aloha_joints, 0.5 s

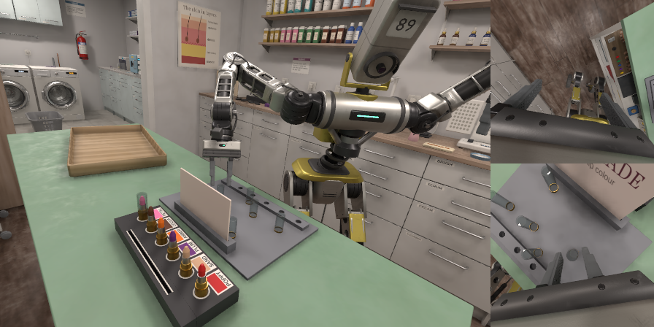R joints 59 138 -85 136 -80 38 -11, 217 -458 67, 42 4 -91, 10 -100 0, 36. L joints -17 136 46 110 138 -92 46, 337 222 305, 0 0 -100, 0 -100 0, 110. Torso joints 326. Base. Camera 884 -457 398, -92 9 -37, 6 99 9
[-0.289, 2.372, 0.796, 1.912, 2.407, -1.601, 0.801, 1.00, 1.034, 2.402, -1.481, 2.369, -1.399, 0.666, -0.193, 0.33, 0.326, 0.000, 0.000, 0.000]

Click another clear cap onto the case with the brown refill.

[-0.289, 2.372, 0.796, 1.913, 2.407, -1.601, 0.801, 1.00, 1.013, 2.365, -1.540, 2.361, -1.474, 0.601, -0.155, 0.33, 0.326, 0.000, 0.000, 0.000]
